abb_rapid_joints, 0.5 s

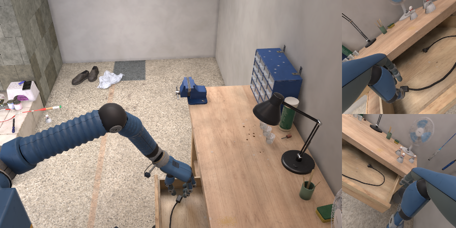R joints 124 -1 40 115 59 48 -50, 600 16 914, 0 0 -100, 100 0 0, 154, tips 26 -17 196, 37 167 199, 7 168 200, -22 168 194. L joints 111 11 -27 90 -63 38 49, 714 536 796, 1 1 -100, -99 14 -1, 33, tips 27 -44 198, 37 -103 199, 7 -102 199, -22 -99 194. Torso joints 307. Camera 625 -563 2156, 4 79 -61, 100 -6 -2
T_ROB_R: MoveAbsJ [123.6,-0.6,40.0,115.2,59.0,48.4,-50.4], vmax, fine, tool0;
T_ROB_R: g_MoveTo 153.6;
T_ROB_R: Set_thumb [26.3,-17.3,196.4];
T_ROB_R: Set_index [37.1,167.0,198.5];
T_ROB_R: Set_middle [7.0,167.8,199.6];
T_ROB_R: Set_ring [-22.1,168.4,193.7];
T_ROB_L: MoveAbsJ [110.6,10.6,-27.1,90.4,-63.3,38.0,49.0], vmax, fine, tool0;
T_ROB_L: g_MoveTo 32.6;
T_ROB_L: Set_thumb [26.6,-43.9,198.2];
T_ROB_L: Set_index [36.7,-102.6,199.4];
T_ROB_L: Set_middle [6.7,-102.1,199.2];
T_ROB_L: Set_ring [-21.8,-98.9,193.7];
Set_torso [306.6];

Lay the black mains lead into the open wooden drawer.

T_ROB_R: MoveAbsJ [123.5,-0.7,40.0,115.2,59.0,48.5,-50.3], vmax, fine, tool0;
T_ROB_L: MoveAbsJ [125.9,8.0,-31.7,100.8,-74.9,38.0,56.7], vmax, fine, tool0;
T_ROB_L: g_MoveTo 46.8;
T_ROB_L: Set_thumb [26.8,-38.0,197.7];
T_ROB_L: Set_index [36.6,-109.9,199.4];
T_ROB_L: Set_middle [6.6,-110.5,199.3];
T_ROB_L: Set_ring [-21.7,-111.0,193.7];
